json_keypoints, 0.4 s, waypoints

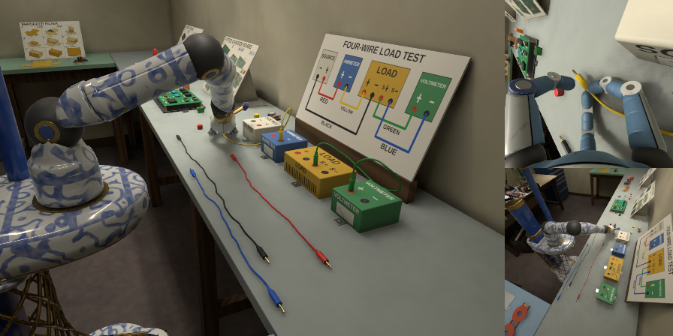R 559 378 17, 25 76 -61, -19 -58 -79, 17, tips 0 -30 133, 9 2 136, -9 2 136. Base. Camera 137 -855 474, 36 83 -43, 92 -40 0
{"arm": {"points": [529.4, 287.0, 89.9, 562.3, 388.3, 31.6, 555.3, 367.1, 2.5], "thumb": [0.0, -30.4, 133.1], "index": [9.0, 2.0, 135.9], "middle": [-9.2, 2.1, 136.0]}, "base": [0.0, 0.0, 0.000]}

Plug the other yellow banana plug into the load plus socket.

{"arm": {"points": [529.2, 283.2, 111.2, 560.4, 379.8, 46.4, 556.4, 367.9, 30.0], "thumb": [0.0, -28.6, 132.9], "index": [3.3, 2.1, 132.8], "middle": [-3.5, 2.3, 132.8]}, "base": [-0.2, 0.0, 0.000]}
